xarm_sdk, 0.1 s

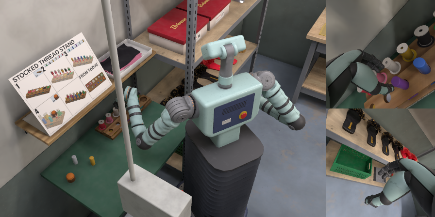R 223 -300 9, 0 0 -100, 100 1 0, 55, tips 13 5 105, 18 73 105, 3 73 106. L 479 396 115, 0 -1 -100, -85 -53 0, 40, tips 13 -13 105, 18 -66 106, 3 -66 105. Base. Camera -938 770 1544, 64 -30 -71, -44 -90 -2
right.set_servo_cartesian([223.1, -299.7, 9.0, 180.0, 0.0, 90.4])
right.set_gripper_position(584)
right.move_thumb(12.8, 5.3, 104.7)
right.move_index(17.8, 73.3, 105.4)
right.move_middle(3.4, 73.3, 105.6)
left.set_servo_cartesian([479.3, 395.7, 114.8, 179.9, -0.6, -57.8])
left.set_gripper_position(423)
left.move_thumb(12.7, -13.1, 104.8)
left.move_index(18.2, -65.6, 105.5)
left.move_middle(3.0, -66.0, 105.4)
base.move(0.0, 0.0, 0.0)

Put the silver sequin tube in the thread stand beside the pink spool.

right.set_servo_cartesian([223.0, -299.6, 9.1, 179.9, 0.1, 90.4])
right.set_gripper_position(588)
right.move_thumb(12.9, 5.1, 104.6)
right.move_index(17.8, 74.0, 105.4)
right.move_middle(3.4, 73.5, 105.6)
left.set_servo_cartesian([458.0, 438.7, 115.5, 179.6, -0.1, -52.8])
left.set_gripper_position(427)
left.move_thumb(12.8, -12.8, 104.8)
left.move_index(18.1, -65.8, 105.6)
left.move_middle(3.1, -65.6, 105.3)
base.move(0.1, -0.2, 0.0)
